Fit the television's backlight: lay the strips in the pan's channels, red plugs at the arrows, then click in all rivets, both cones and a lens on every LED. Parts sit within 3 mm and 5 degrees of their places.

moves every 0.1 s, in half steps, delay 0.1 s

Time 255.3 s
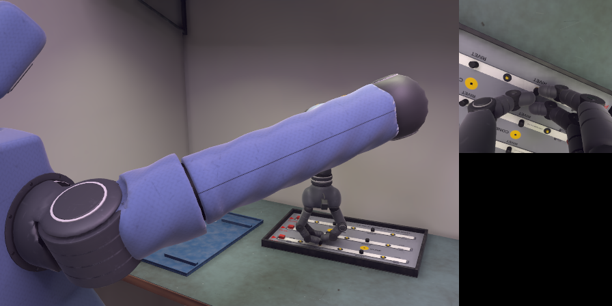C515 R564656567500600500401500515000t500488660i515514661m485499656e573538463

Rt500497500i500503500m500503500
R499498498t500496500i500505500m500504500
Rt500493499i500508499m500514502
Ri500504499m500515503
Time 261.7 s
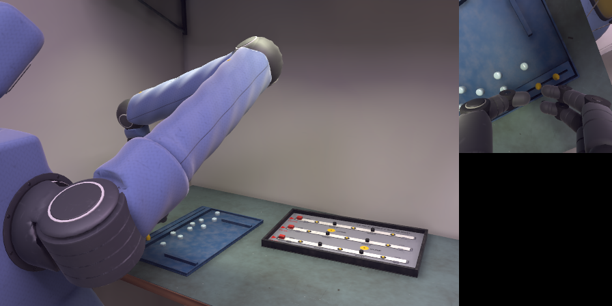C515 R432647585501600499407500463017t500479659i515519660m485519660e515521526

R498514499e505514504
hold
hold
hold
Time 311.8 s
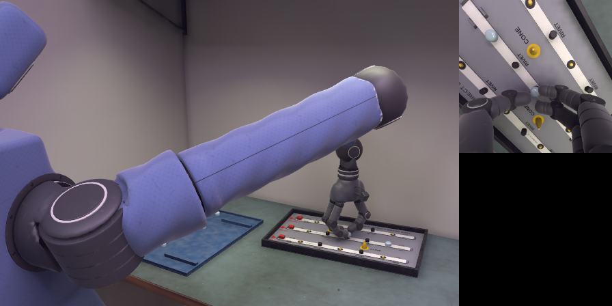C515 R585655578500600500406500465007t500482659i515514661m485510659e567535473

hold
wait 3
R496500499
R494504498
R495506496
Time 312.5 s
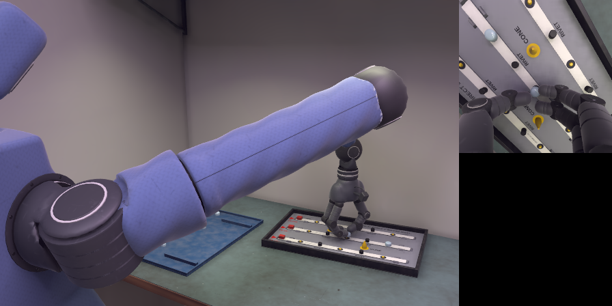C515 R585656578500600500406500465007t500482659i515514661m485510659e567535473

R497504497
hold
R498498499
hold
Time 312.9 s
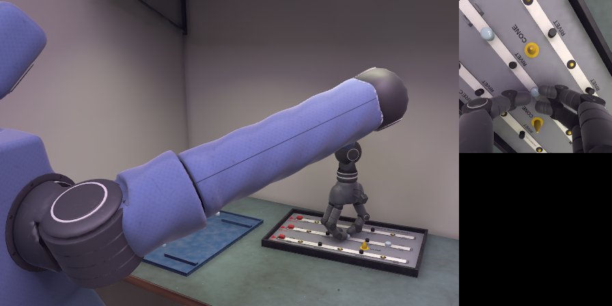C515 R585657577500600500406500465007t500482659i515514661m485510659e568536473

hold
Rt500502499i500497498
Rt500501500i500499499
Rt500499500i500501500m500501500
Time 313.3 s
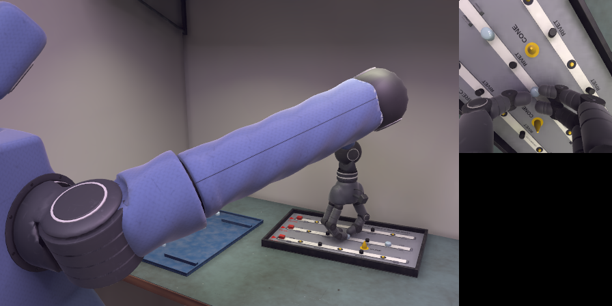C515 R585657577500600500406500465007t500482659i515514661m485510659e568536473

Rt500498500i500502500m500503500
Rt500496500i500504500m500504500
Rt500495500i500505500m500505500
Rt500498500m500506501
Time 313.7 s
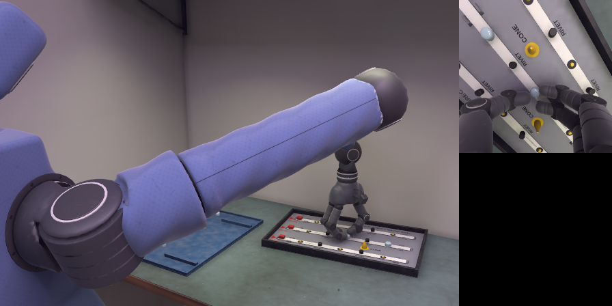C515 R585657577500600500406500465009t500481659i515515661m485511659e568536473

Rm500505501
Rt500501500
Ri500500499
R498494499m500501500
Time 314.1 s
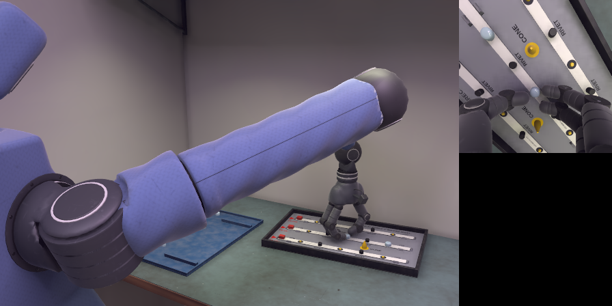C515 R585657577500600500406500465018t500479659i515519661m485518660e568536473

R498486499
R495478496t500501500
R487482488
R483492481
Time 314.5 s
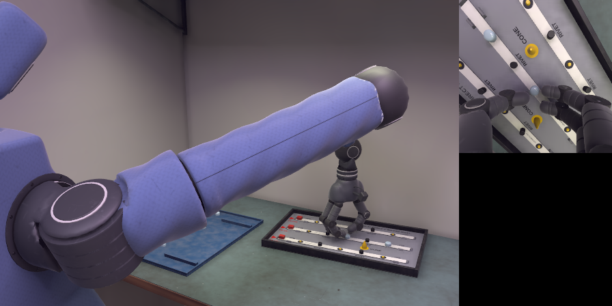C515 R584655577500600500406500465017t500479659i515519660m485519660e568535473

R488508484
R496524493
R500528500
R498532499
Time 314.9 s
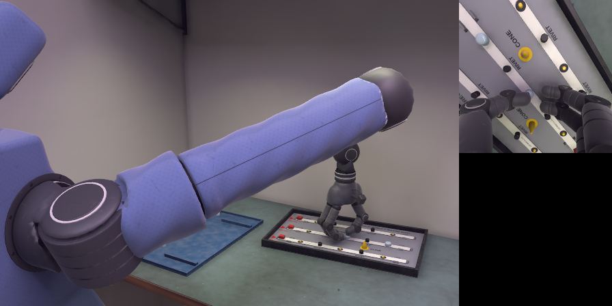C515 R583657575501600500406501465015t500481656i515519660m485519660e569535470

R497530497t500497504
hold
Rt500496507
Rt500495509
R493520496t500491511i500503500m500503500
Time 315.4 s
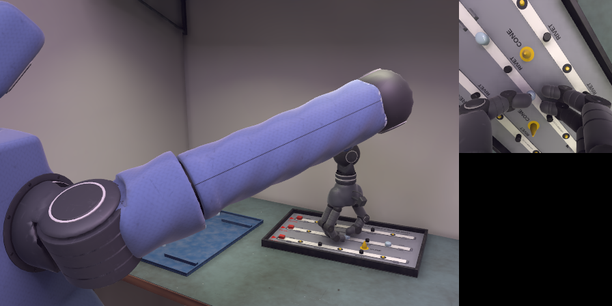C515 R584658575501600501406501465014t500483652i515519660m485519660e569536470

R493510496t500489512
R493496496t500488512i500502500
R495478496t500488512e495490505
R494460498t500488509e493480502
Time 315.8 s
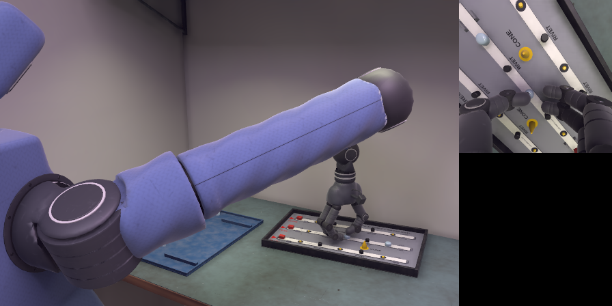C515 R583656575501600500406501465020t500479659i515521660m485521660e569536470

R473454499e494480500
R446456500499498502500t500503496e494482500
R419470498500496500500t500507494e493484504
R402482500500492500500t500507494
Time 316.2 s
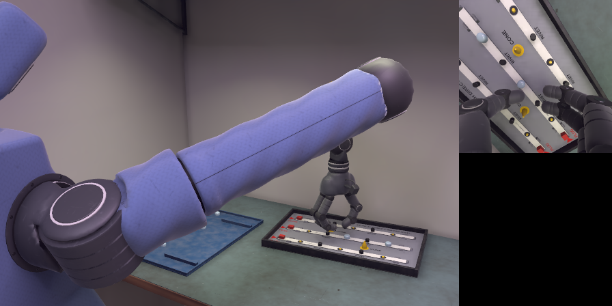C515 R575648575500600500407500464028t500471664i515521660m485521660e568531469

R392492501498488499500
R392496501498486501500t500502498
R392498501499484502500e488494522
R394498500499484502500e485492523
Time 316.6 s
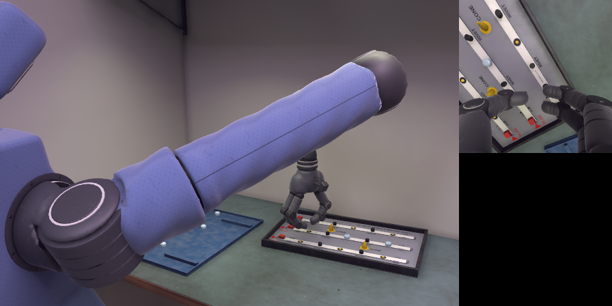C515 R555646575501600500410501457022t500476659i515521660m485521660e566528471

R392496499499482502500e484494527
R392496501499482502500e483496531
R392498501500484500500e480496536
R394498502500484500500e477496537
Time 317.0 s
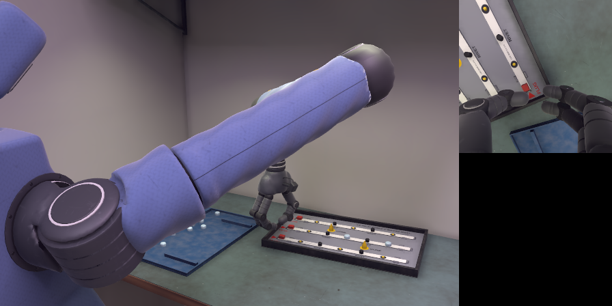C515 R529646576501600500417500444022t500477658i515521660m485521660e562525477

R394496502499482502500e474496541
R394498502499482502500e474498541
R392498501499484502500e471498544
R394498500499484502500e469498545
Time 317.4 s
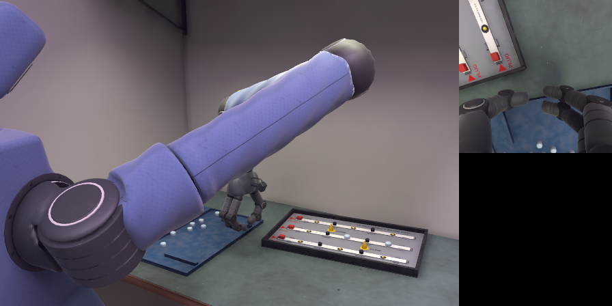C515 R505647577501600500425500434022t500477658i515521660m485521660e556522486

R394498500500482500500e463498550
R392498501500482500500e461498551
R392498501499482502500e456498552
R394498502499484502500e455498550
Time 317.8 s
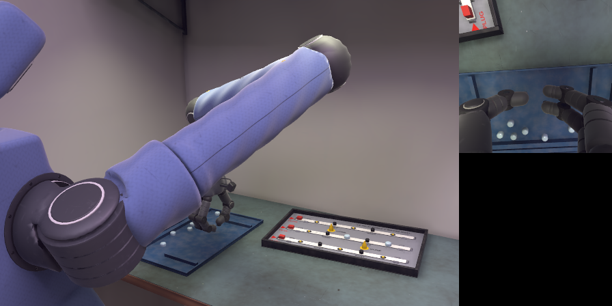C515 R482647577501600500434500425022t500477658i515521660m485521660e547521497

R394498502499484502500e450500553
R392498501500484500500e448500554
R394504500500488500500e448504554
R400512501500492500500e448510552
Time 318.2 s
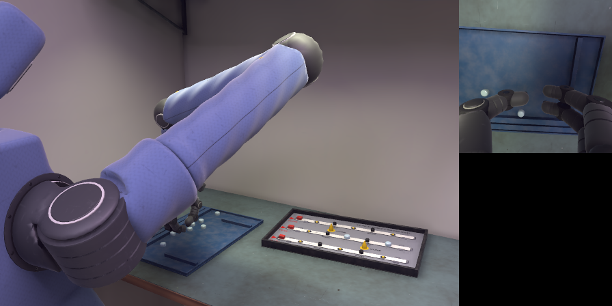C515 R458647578501600500444500417022t500477658i515521660m485521660e535519509

R423522501e459518545
R446530500499498502500
R471530498
R490524499
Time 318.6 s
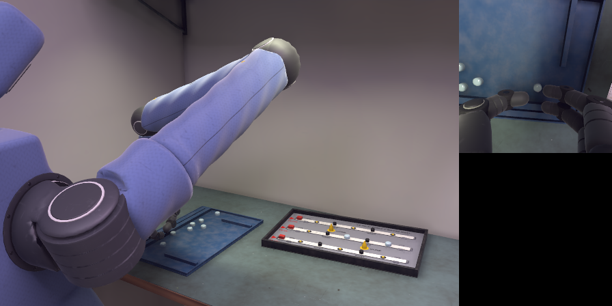C515 R443652578500600499446499416022t500477658i515521660m485521660e525522520

R498514499502500501500
hold
hold
hold
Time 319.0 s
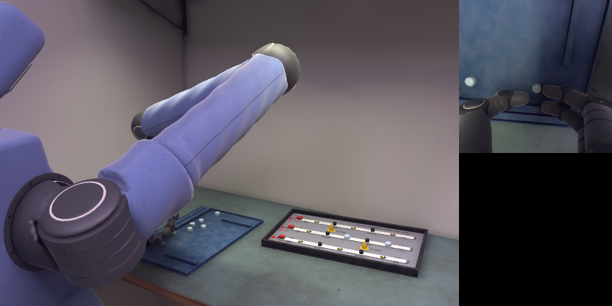C515 R443655578500600500446500416022t500477658i515521660m485521660e525525521

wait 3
R497504497
R497510495
R499516496
R499516498
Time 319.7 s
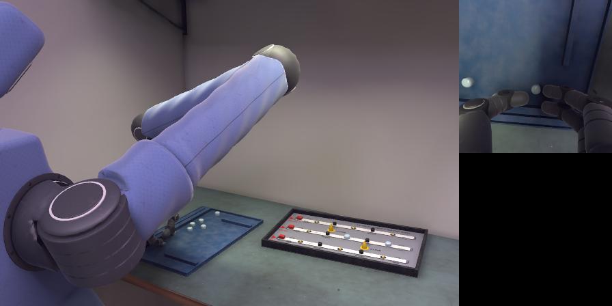C515 R443657578500600500446500416022t500477658i515521660m485521660e525526521

hold
R498502499
hold
hold
hold
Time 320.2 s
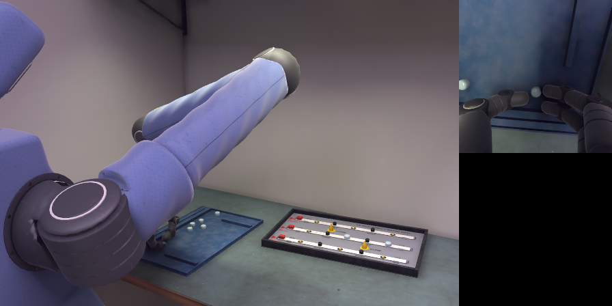C515 R443659578500600500446500416022t500477658i515521660m485521660e525527522

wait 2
Rt500504500i500495500m500495500
hold
Rt500504500i500495500m500495500
Rt500503500i500495500m500495500
Rt500503500i500495500m500495500
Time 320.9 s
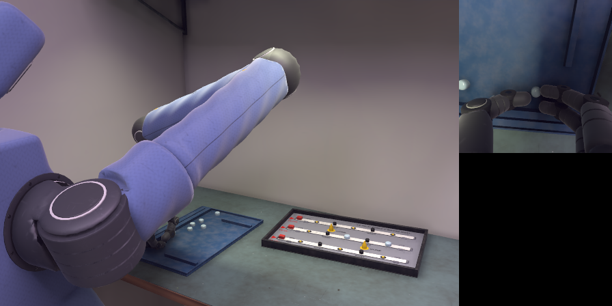C515 R443659578500600500446500416013t500481658i515517660m485517660e525527522

Rt500503500i500495500m500495500
Rt500499500i500500499m500495500
Ri500500499m500495500
Rm500495500
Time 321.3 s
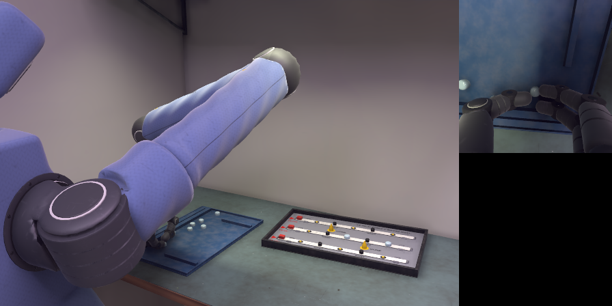C515 R443659578500600500446500416008t500482659i515515660m485511660e525527522

Rt500502499i500498499m500500499
Rt500503499m500501499
Ri500497499
hold
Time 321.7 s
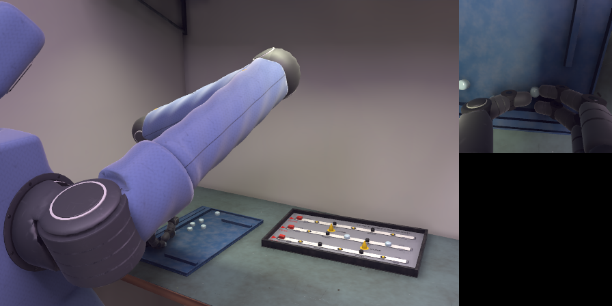C515 R443659578500600500446500416007t500482659i515515660m485509659e525527522

hold
Ri500497499
hold
R496490499
R496478499
R506464500
R524452503e516470473
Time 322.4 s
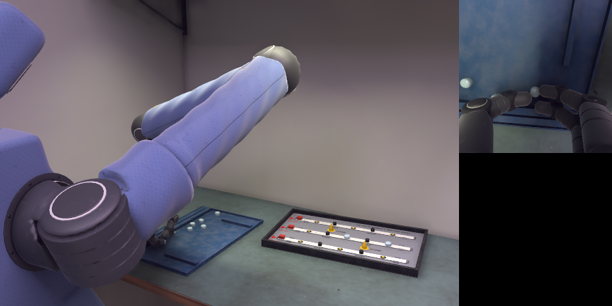C515 R443656578500600500446500416007t500482659i515515660m485510659e525526522

R550452506500498500500e527468462
R576462509500496500500e544480454
R596474512500494500500e551490450
R601486511498492499500e549496451
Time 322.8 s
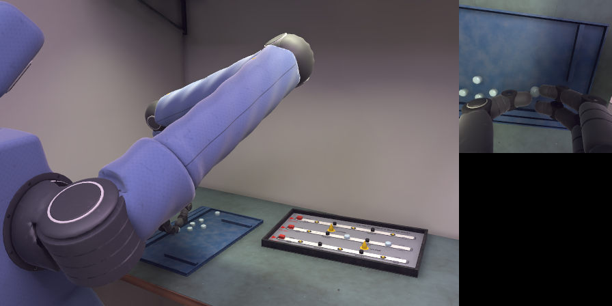C515 R454648579500600500448500415007t500482659i515515660m485510659e531520513

R601490511498492499500e546500455
R601492511500492500500e543502456
R603496512501490498500e541502457
R603498512501490498500e535506462
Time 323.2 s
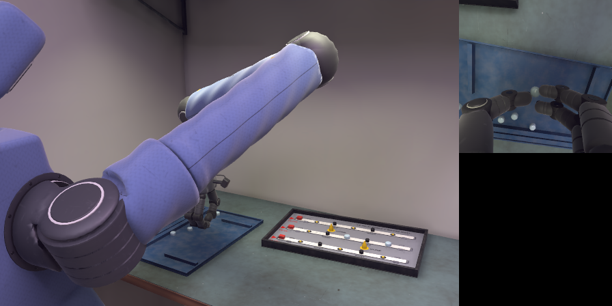C515 R480646582499600500454499411007t500482659i515515660m485510659e542519502

R603498512501490498500e533506463
R603498512501490498500e530506467
R605496512501490498500e527506470
R602496514501490498500e524506471
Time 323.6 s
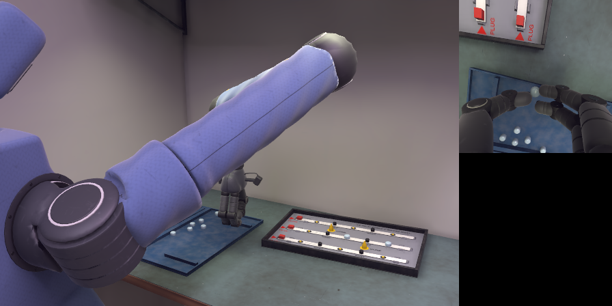C515 R504646584499600500461499408007t500482659i515515660m485510659e549519493

R603496512501492498500e518506478
R603496512501492498500e516506481
R601496511501490498500e514508485
R603500512501490498500e515516490
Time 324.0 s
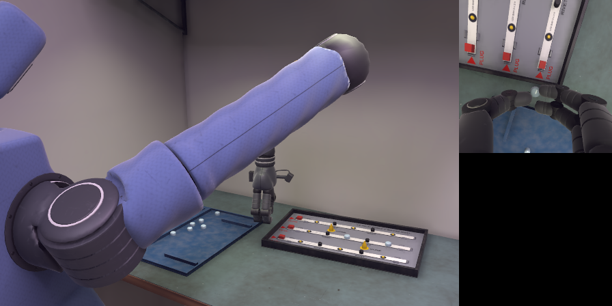C515 R525646587499600500467499406007t500482659i515515660m485510659e553520488

R602502514501492498500e524538490
R599508511501494498500e522544496
R587516509501496498500e514534502
R562526507e508530508
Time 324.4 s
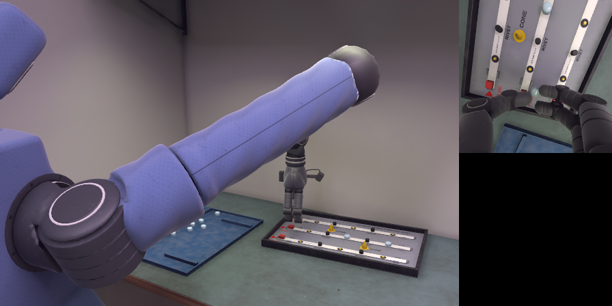C515 R550648589499600500474499404007t500482659i515515660m485510659e558526485

R536530504e503524511
R512528501
R500516500
R496506499
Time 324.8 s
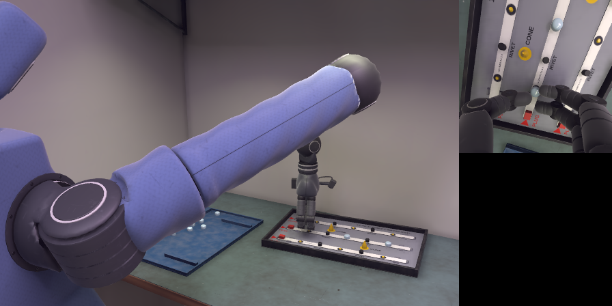C515 R558655590500600500474500403007t500482659i515515660m485510659e559530486

R496498499
hold
hold
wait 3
R496502499
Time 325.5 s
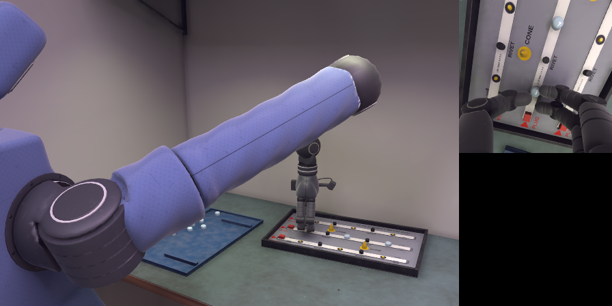C515 R558655590500600500474500403007t500482659i515515660m485510659e559530486

R495506496
R495506496
R496504499
hold
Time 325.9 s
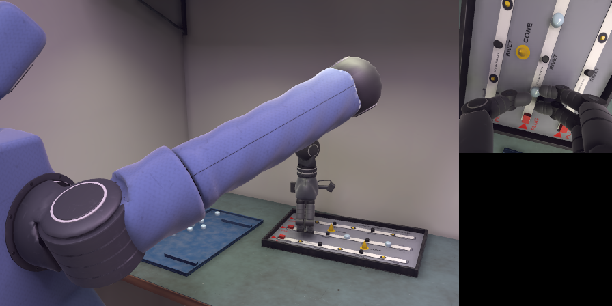C515 R557657590500600500474500403007t500482659i515515660m485510659e559531486

R498498499
hold
hold
Rt500501500i500498499
Rt500501500i500499500
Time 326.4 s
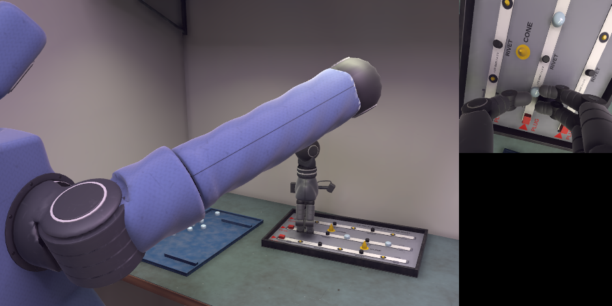C515 R557657590500600500474500403007t500482659i515515660m485510659e559531486

Rt500498500i500502500m500502500
Rt500497500i500503500m500503500
Rt500495500i500505500m500505500
Rt500498500i500503500m500507501
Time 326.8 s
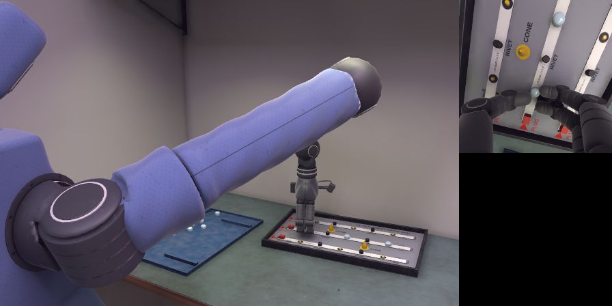C515 R557657590500600500474500403010t500481659i515516660m485511659e559531486

Rm500506501
hold
R498492499m500502500
R499482498
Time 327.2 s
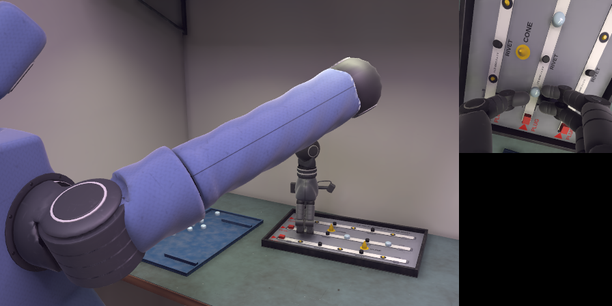C515 R557657590500600500474500403017t500479659i515519660m485518660e559531486

R498480491m500501500
R501486480
R504500478
R501518488
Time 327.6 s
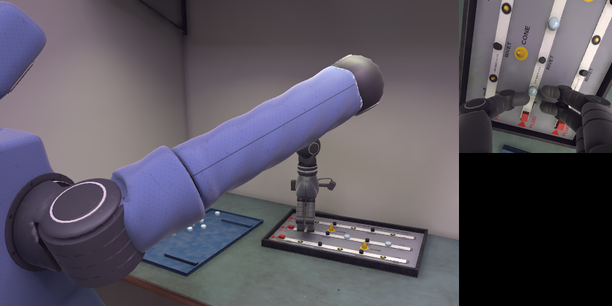C515 R558655588500600500474500404017t500479659i515519660m485519660e560530484

R499528498e510538507
R498530501e512548508
R499530498e508540508
R497526495t500497506
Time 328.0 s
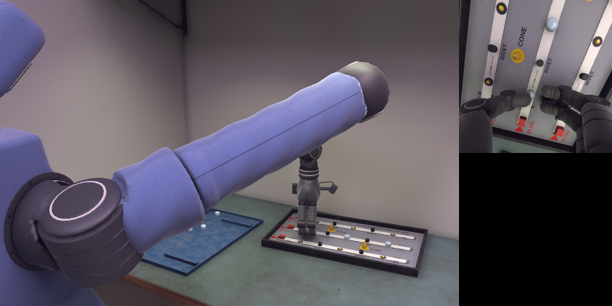C515 R558657588501600501474501404014t500482654i515519660m485519660e563534483

Rt500496508
Rt500495510
Rt500494511
R496516491t500489512i500503500m500503500
R496506491t500487512
